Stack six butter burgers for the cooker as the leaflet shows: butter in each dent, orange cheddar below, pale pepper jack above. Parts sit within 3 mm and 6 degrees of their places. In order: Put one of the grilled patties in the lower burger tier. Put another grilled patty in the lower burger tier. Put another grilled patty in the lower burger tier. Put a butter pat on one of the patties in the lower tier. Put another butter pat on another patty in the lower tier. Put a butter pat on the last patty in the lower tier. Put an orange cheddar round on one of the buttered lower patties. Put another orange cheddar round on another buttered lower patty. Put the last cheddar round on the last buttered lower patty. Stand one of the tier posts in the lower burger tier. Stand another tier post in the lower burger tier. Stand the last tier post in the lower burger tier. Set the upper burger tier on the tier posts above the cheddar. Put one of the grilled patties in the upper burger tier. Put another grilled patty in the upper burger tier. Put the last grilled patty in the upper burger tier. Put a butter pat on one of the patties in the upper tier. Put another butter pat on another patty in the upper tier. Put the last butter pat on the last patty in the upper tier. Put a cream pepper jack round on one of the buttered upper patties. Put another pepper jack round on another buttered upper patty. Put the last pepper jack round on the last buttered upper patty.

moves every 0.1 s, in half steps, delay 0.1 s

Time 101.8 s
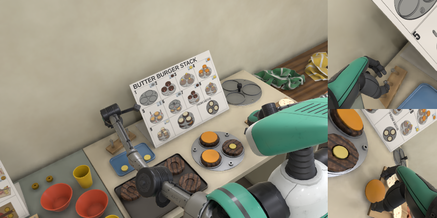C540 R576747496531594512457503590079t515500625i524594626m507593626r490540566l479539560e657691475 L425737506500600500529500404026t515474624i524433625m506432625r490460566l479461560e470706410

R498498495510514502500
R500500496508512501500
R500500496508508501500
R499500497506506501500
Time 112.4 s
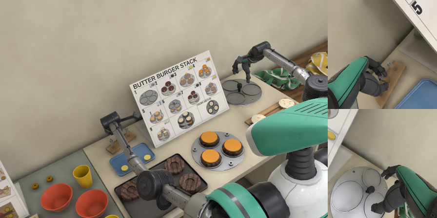C540 R571733581500600500455500589080t515499624i523594625m507594625r490540566l479539560e620689484 L423747506500600500529500404011t515466624i524441625m506440625r490460566l479461560e470710410

Lt500496500i500505500m500504500
Lt500501500i500501500m500504500
Lm500504500
Lt500498499i500501499m501500500
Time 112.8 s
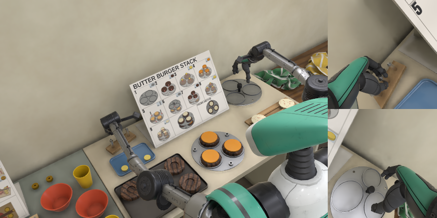C540 R571733581500600500455500589080t515499624i523594625m507594625r490540566l479539560e620689484 L423747506500600500529500404009t515467625i524442626m506444625r490460566l479461560e470710410

Lt501492498i499504499m500500499r500500499l500500499
Lt501488497i499506499m500502499r500500497l500500497
Lt501490498m499503499
Lt501492498i499506498m500504498r500500497l501500497
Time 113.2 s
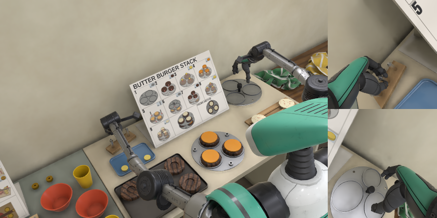C540 R571733581500600500455500589080t515499624i523594625m507594625r490540566l479539560e620689484 L423747506500600500529500404006t515464624i524443626m506443625r490460564l479461557e470710410

Lr500500497
L500498500r500500497l501499498
L500490500r500500497l500500498
L500482500
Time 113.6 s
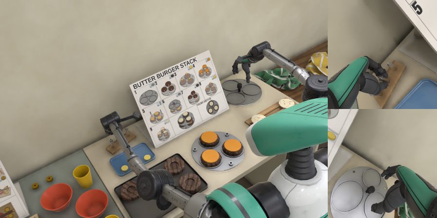C540 R571733581500600500455500589080t515499624i523594625m507594625r490540566l479539560e620689484 L423746506500600500529500404006t515464624i524444626m507443625r490460561l479460555e470710410

L500476500t501491497r500499497l500500498
L501476498l500499498
L512472492r500499498
L527470483r500499498l500499499
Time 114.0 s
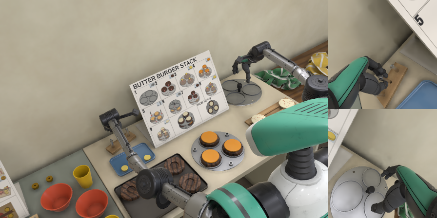C540 R571733581500600500455500589080t515499624i523594625m507594625r490540566l479539560e620689484 L425740505500600500529501404006t515464624i524443626m507443625r490459557l478460552e469709409

L549476467500502500500t501490497i498506498l500499499
L573486451500504500500t501489496i498507497m499504498r499499499
L590494441501504498500r499499499l500499499
L596498439499504497500r500498499
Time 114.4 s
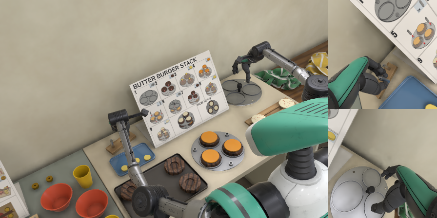C540 R570733581500600500455500589080t515499624i523594625m507594625r490540566l479539560e620689484 L438738496499600501527501404005t514464624i524444625m506443625r490458556l478459551e464721397

L598500439499506497500t502489497i499507498e487538438
L597500441
L600500445499504497500
L602500450497506497500
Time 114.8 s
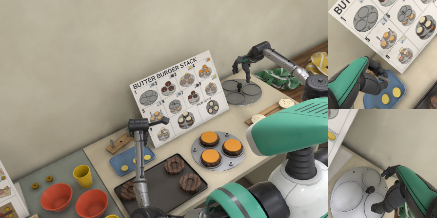C540 R571733581500600500455500589080t515499624i523594625m507594625r490540566l479539560e620689484 L459738484499600501524502403005t515464624i524444626m506443625r490457556l478458551e463729385

R500500500 L604498455496506498500
L606498460498504499500
L608500466498504499500
L610500471499506497500
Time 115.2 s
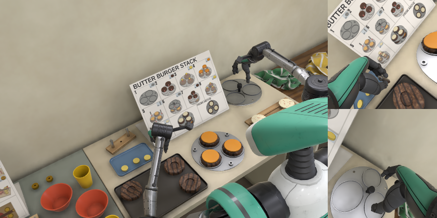C540 R570733581500600500455500589080t515499624i523594625m507594625r490540566l479539560e620689484 L481738475499600501521501402005t515463624i524444626m506443625r490457556l478458551e464733381

L611500474499506497500
L612500476
L612498478498504499500
L612498478498506499500
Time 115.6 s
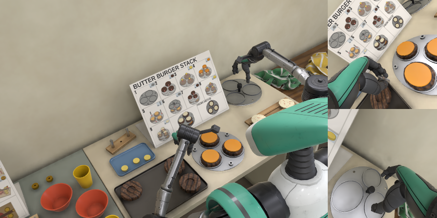C540 R570733581500600500455500589080t515499624i523594625m507594625r490540566l479539560e620689484 L505738470500600500518500402005t515463624i524444626m506443625r490457556l478458551e469737387

L612498478500506500500
L612498478500504500500t502490497i498508497
L607502478498504499500
L601506478498504499500
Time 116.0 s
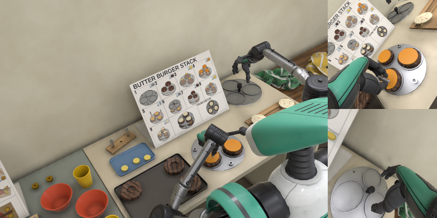C540 R571733581500600500455500589080t515499624i523594625m507594625r490540566l479539560e620689484 L531739465500600500514500401005t515464624i524444626m506444624r490457556l478458551e478740397

L577512483500504500500
L550520491
L524516495
L507506499499502497500
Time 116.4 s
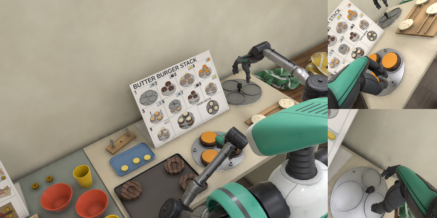C540 R571733581500600500455500589080t515499624i523594625m507594625r490540566l479539560e620689484 L540742463499600500513500401005t515464624i524444626m506444624r490457556l478458551e484742400

hold
L498500499500500500500
hold
hold
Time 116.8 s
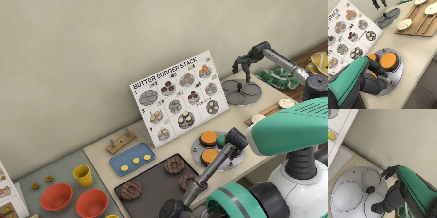C540 R570733581500600500455500589080t515499624i523594625m507594625r490540566l479539560e620689484 L540742463500600500512500401005t515464624i524444626m506444624r490457556l478458551e484742400

L499506497503500499500
L500512496508500497500
L500512496508500497500
L499510497
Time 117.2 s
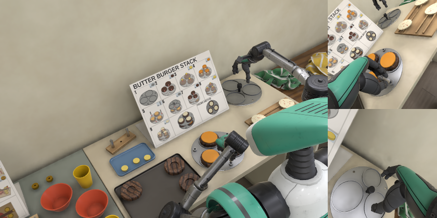C540 R570733581500600500455500589080t515499624i523594625m507594625r490540566l479539560e620689484 L540744462502600504512503401005t515464624i524444626m506444624r490457556l478458551e483744397

L500512500
L500514500
L500510500
hold
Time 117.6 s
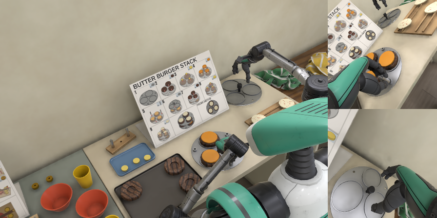C540 R571733581500600500455500589080t515499624i523594625m507594625r490540566l479539560e620689484 L540747462502600504512504401005t515464624i524444626m506444624r490457556l478458551e482745395

hold
L500502500t502491497m500503499
L500506500t501496499i499503499m500501500
Lt500501500i500499500m500499500
L501500498t500501500
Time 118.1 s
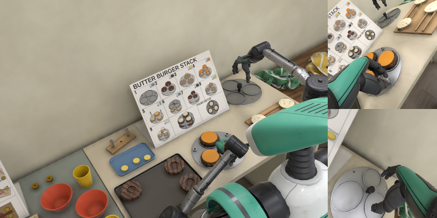C540 R571733581500600500455500589080t515499624i523594625m507594625r490540566l479539560e620689484 L540748462502600504512504401006t515464624i524443626m506443625r490457556l478458551e482745394

L501490498t500502500i500498500m500498500
L496478498t500502500i500498500m500498500
L481468505t500504500i500495500m500495500e488484512
L460466511t500507500i500491500m500492500r500501502l500501501e479480504
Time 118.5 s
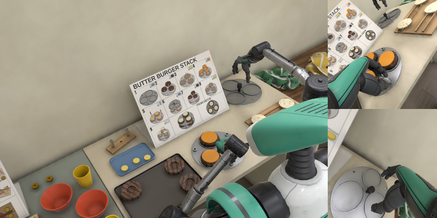C540 R570733581500600500455500589080t515499624i523594625m507594625r490540566l479539560e620689484 L539745462502600504512504401011t514467624i525441626m506441625r490457556l478458551e481743396

L430474520499498502500i499493500r500502506l501502505e467480486
L406482527r500502504l500502504
L392490530498498499500t501502500r500502506l501501506
L390492529498498499500r500501505
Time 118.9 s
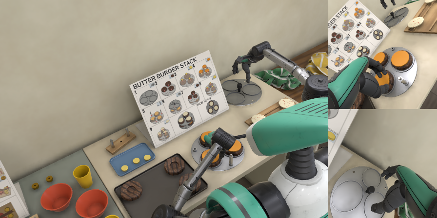C540 R570733581500600500455500589080t515499624i523594625m507594625r490540566l479539560e619689484 L520740468501600503513503401025t515473624i524433626m506433625r490459561l478461556e474739391

L389492531500498500500m501499500l501500504
L389492531500496500500
L389494531r500500501
L390492529499498502500
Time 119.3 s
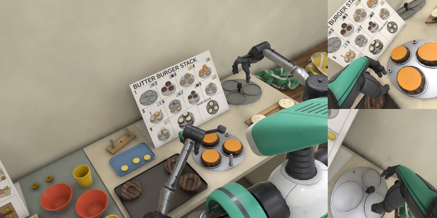C540 R571733581500600500455500589080t515499624i523594625m507594625r490540566l479539560e620689484 L500738474502600502515502401026t515474624i524433626m507432625r490460565l479461559e467735385

L392492530
L391492532501498503500
L389494531502496501500
L390492529500496500500
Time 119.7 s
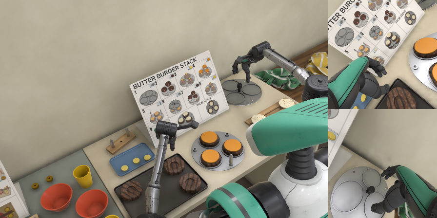C540 R570733581500600500455500589080t515499624i523594625m507594625r490540566l479539560e620689484 L476737480501600502516501401026t515474624i524433626m507432625r490460566l479461560e463730384

L392492530
L391492532499498502500
L391494532
L393494531501496503500
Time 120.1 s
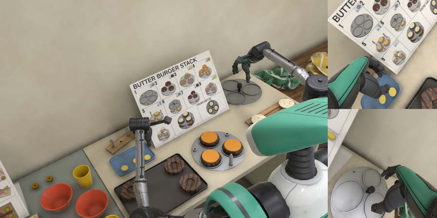C540 R570733581500600500455500589080t515499624i523594625m507594625r490540566l479539560e620689484 L452735487501600501518500402026t515474624i524433626m507432625r490460566l479461560e462724389

L393494531
L393494531499498502500
L395496531499498502500
L404500531
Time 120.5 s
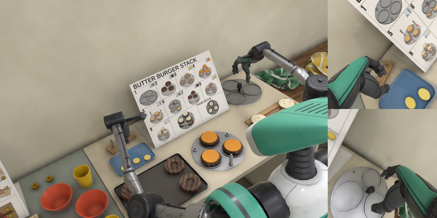C540 R570733581500600500455500589080t515499624i523594625m507594625r490540566l479539560e620689484 L429734493501600500519500402026t515474624i524433626m507432625r490460566l479461560e463713399

L430510522500498504500
L458518512
L480514507
hold
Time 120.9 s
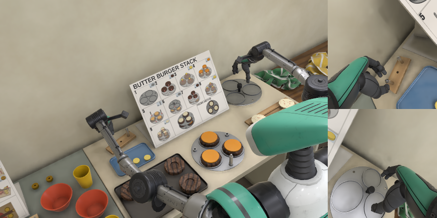C540 R571733581500600500455500589080t515499624i523594625m507594625r490540566l479539560e620689484 L415737497501600500521500402026t515474624i524433626m507432625r490460566l479461560e466704407

hold
hold
L502510501
L503522499
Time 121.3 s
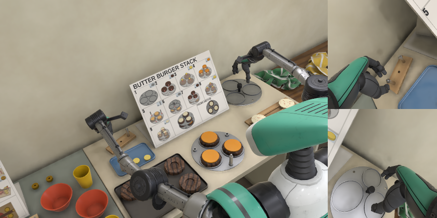C540 R570733581500600500455500589080t515499624i523594625m507594625r490540566l479539560e619689484 L415737498500600500521500402026t515474624i524433626m507432625r490460566l479461560e466704407

L503532499
L500536500
L500534500
L500526500
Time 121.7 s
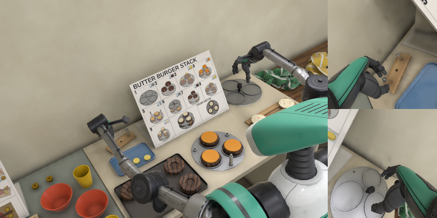C540 R570733581500600500455500589080t515499624i523594625m507594625r490540566l479539560e619689484 L415744498500600500521500402026t515474624i524433626m507432625r490460566l479461560e466708406

L501516498
hold
hold
hold
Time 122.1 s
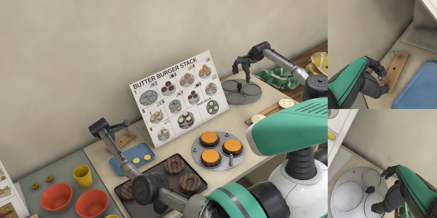C540 R570733581500600500455500589080t515499624i523594625m507594625r490540566l479539560e619689484 L415747497500600500521500402026t515474624i524433626m507432625r490460566l479461560e466709406

Lt500497500i500504499m500502500
Lt500495500i500507499m500504500
Lt500495500i500506500
Lt500496500i500504500m500504500
Lt500496500i500504500m500504500
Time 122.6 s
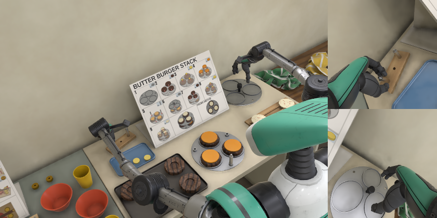C540 R570733581500600500455500589080t515499624i523594625m507594625r490540566l479539560e619689484 L415747497500600500521500402016t515469624i524439625m507436625r490460566l479461560e466709406

Lt500496500i500505500m500504500
Lt500496500i500505500m500504500
Lt500495500i500502500m500504500
Lt499500500i500500499m500504501
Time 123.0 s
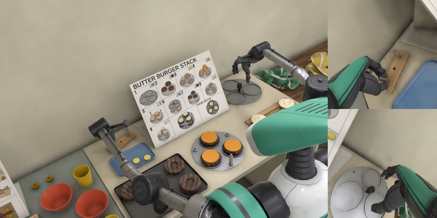C540 R571733581500600500455500589080t515499624i523594625m507594625r490540566l479539560e619689484 L415747497500600500521500402009t515466625i524443626m507441625r490460566l479461560e466709406

Lt500498499i500501499m499500500
Lt500494498i499505499m500501499l500500499
Lt501489497i499506499m500503498r500500497l500500497
Lt501491497
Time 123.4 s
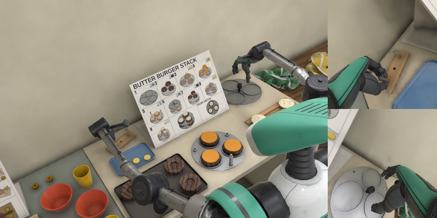C540 R570733581500600500455500589080t515499624i523594625m507594625r490540566l479539560e619689484 L415747497500600500521500402007t515465624i524444626m506442625r490460565l479461559e466709406

L500498500r500500497l501500497
L500496500r500500497l501499498
L500488500t501491498m499504498l501499498
L500480500r500500497l500500498
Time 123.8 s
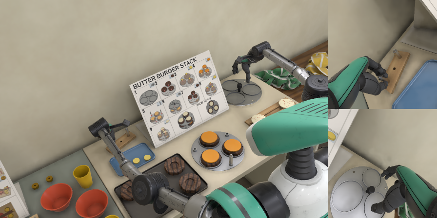C540 R570733581500600500455500589080t515499624i523594625m507594625r490540566l479539560e619689484 L415747498500600500521500402006t515464624i524444626m507442625r491460561l479460555e466709406

L501476498i498506498l500500498
L503476499m500504498r500499497l500500498
L508468497t502490497l500499498
L521460496i499507497r499499498
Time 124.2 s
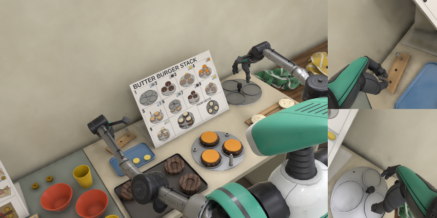C540 R570733581500600500455500589080t515499624i523594625m507594625r490540566l479539560e619689484 L416742498500600500521500402006t515464625i524444626m506442625r491459558l479460553e466707406

L550464489500502500500m500504498r499499499l500499499
L580476482501504498500t502489496r499499499l500499499
L597490476499504497500r500499499e485554448
L604498475498504499500r500499499
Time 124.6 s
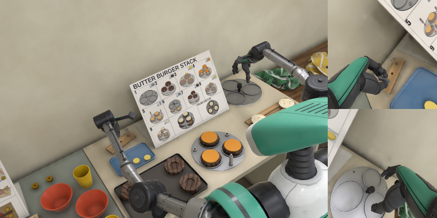C540 R570733581500600500455500589080t515499624i523594625m507594625r490540566l479539560e619689484 L428735495499600501519501402005t515463624i524444625m506443625r490458557l478458551e463717397

L608502476498504499500
L607502478499504497500
L607502483499506497500
L608502485
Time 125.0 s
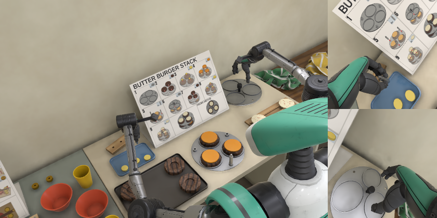C540 R570733581500600500455500589080t515499624i523594625m507594625r490540566l479539560e620689484 L451736490499600500516501401005t515463624i524444625m506443625r490458556l478458551e463725390

L610502492499504497500
L609502499499504497500
L609502505498506499500
L608502511500506500500
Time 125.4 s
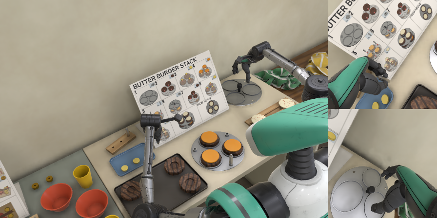C540 R570733581500600500455500589080t515499624i523594625m507594625r490540566l479539560e620689484 L476737489500600500513500401005t515463624i524444625m506443625r490458556l478458551e466729392

L608502516
L609502520501504498500
L607500524499504497500
L605500525498504499500
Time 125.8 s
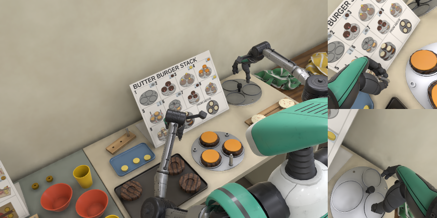C540 R570733581500600500455500589080t515499624i523594625m507594625r490540566l479539560e620689484 L499737493500600500509500400005t515463624i524444625m506443625r490458556l478458551e474731401

L605502525500504500500
L605502523502504501500
L605500523500504500500e544488545
L605502523500506500500e535472545
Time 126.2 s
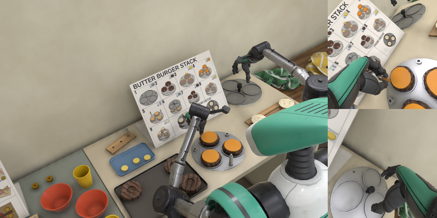C540 R570733581500600500455500589080t515499624i523594625m507594625r490540566l479539560e620689484 L519738498500600500507500400005t515463624i524444625m506442625r490458556l478458551e484730411

L601504523e537474542
L591510521501504498500e543488536
L565516515
L540520508
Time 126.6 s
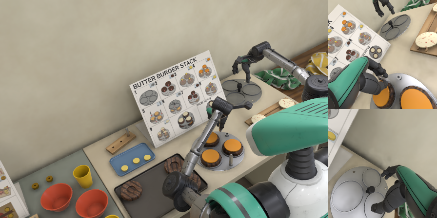C540 R570733581500600500455500589080t515499624i523594625m507594625r490540566l479539560e620689484 L539740503500600499504499400005t515463624i524444625m506442625r490458556l478458551e492727419

L518514503
hold
hold
hold
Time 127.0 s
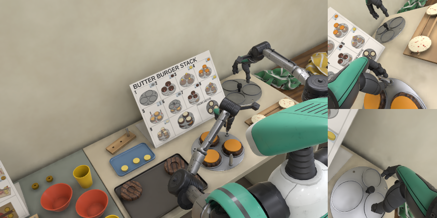C540 R570733581500600500455500589080t515499624i523594625m507594625r490540566l479539560e620689484 L543742504500600500504500400005t515463624i524444625m506442625r490458556l478458551e493728419

hold
L498504499504500500500
L497510497507500499500
L497512497i498508498m500505498r500499500
L498510499503500499500
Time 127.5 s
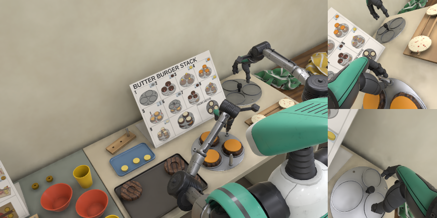C540 R571733581500600500455500589080t515499624i523594625m507594625r490540566l479539560e620689484 L542744503501600503504503400005t515463624i524444625m506443625r490458556l478458551e492730417

L500512500
L500514500
hold
hold
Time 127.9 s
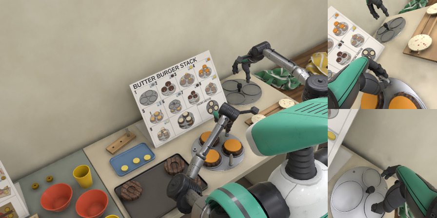C540 R571733581500600500455500589080t515499624i523594625m507594625r490540566l479539560e620689484 L542746504502600504504504400005t515463624i524445626m506443624r490457556l478458551e492730416

L498508499
hold
hold
L498502499
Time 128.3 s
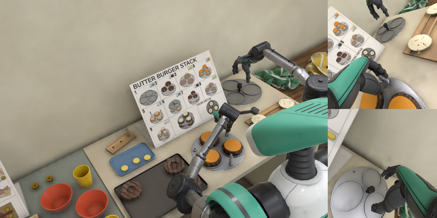C540 R571733581500600500455500589080t515499624i523594625m507594625r490540566l479539560e620689484 L542746503501600504504504400005t515463624i524445626m506443625r490457556l478458551e492731416

L498496499
L500490500
L500486500
hold
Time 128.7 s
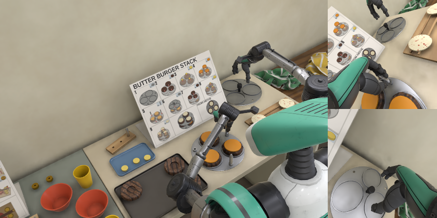C540 R570733581500600500455500589080t515499624i523594625m507594625r490540566l479539560e620689484 L542744504501600503504503400005t515463624i525445626m506443625r490457556l478458551e492730417

hold
hold
Li497508496
hold
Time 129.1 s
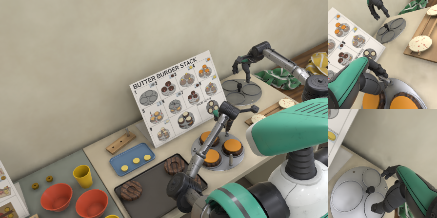C540 R570733581500600500455500589080t515499624i523594625m507594625r490540566l479539560e620689484 L542744504501600503504503400005t515463624i524445626m506443625r490457556l478458551e492730417

L501500498504500495500
L499500497506500492500
L498504499505500493500
L500508500
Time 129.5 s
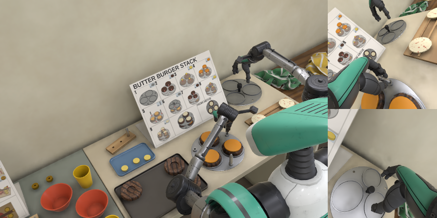C540 R570733581500600500455500589080t515499624i523594625m507594625r490540566l479539560e620689484 L542744503505600506504506400005t515464624i523444625m506443625r490457556l478458551e491731415

L500512500
L500514500
hold
hold
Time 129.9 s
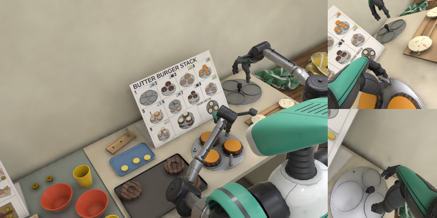C540 R571733581500600500455500589080t515499624i523594625m507594625r490540566l479539560e620689484 L542747504505600506504506400005t515464624i523444625m506443625r490457556l478458551e491733414

hold
L500504500t501495499i499504499m500502499
L500508500t499500500i500501500m500501500
Lt500501500i500499500m500499500
